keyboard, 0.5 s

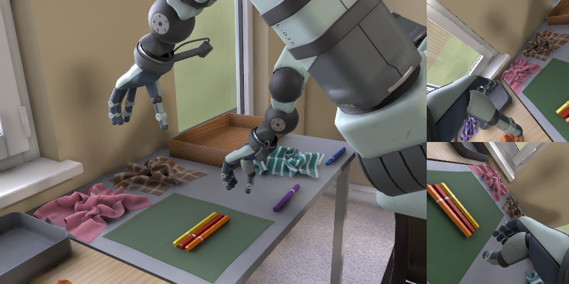R 41 406 844, -1 100 1, -84 -1 54, 33, tips 13 17 104, 18 62 106, 3 62 106, -11 63 102. L -136 198 701, 0 100 0, 82 0 -57, 81, tips 13 10 103, 18 -89 104, 3 -89 105, -11 -90 102. Base. Camera 1223, -1 33 94, 100 4 0

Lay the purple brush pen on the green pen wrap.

R> d87 f15 w52 q1
